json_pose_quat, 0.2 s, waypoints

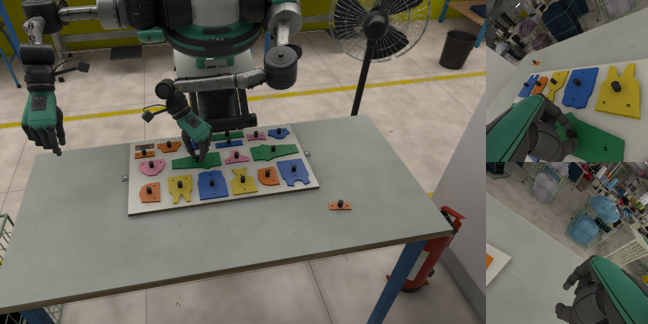R 466 -450 175, 0 0 -100, 100 -8 0, 12, tips 15 27 124, 15 66 126, 6 43 74, -10 40 66, -21 39 59. L 396 -110 21, -1 0 -100, -69 -72 0, 5, tips 16 -32 125, 16 -60 126, 7 -45 63, -10 -43 56, -22 -42 51. Base. Camera 1261 -135 783, -72 14 -68, 19 98 0
{"right": {"position": [0.466, -0.450, 0.175], "rotation": [0.000, 0.735, 0.678, 0.000], "gripper": 0.012, "thumb": [0.015, 0.027, 0.124], "index": [0.015, 0.066, 0.126], "middle": [0.006, 0.043, 0.074], "ring": [-0.010, 0.040, 0.066], "little": [-0.021, 0.039, 0.059]}, "left": {"position": [0.396, -0.110, 0.021], "rotation": [0.000, 0.928, -0.372, -0.003], "gripper": 0.005, "thumb": [0.016, -0.032, 0.125], "index": [0.016, -0.060, 0.126], "middle": [0.007, -0.045, 0.063], "ring": [-0.010, -0.043, 0.056], "little": [-0.022, -0.042, 0.051]}, "base": [0.000, 0.000, 0.000]}

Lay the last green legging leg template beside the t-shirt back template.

{"right": {"thumb": [0.015, 0.028, 0.124], "middle": [0.006, 0.043, 0.075]}, "left": {"position": [0.396, -0.109, 0.023], "gripper": 0.008, "thumb": [0.016, -0.029, 0.125], "index": [0.015, -0.063, 0.126], "middle": [0.007, -0.044, 0.063], "little": [-0.021, -0.041, 0.051]}}
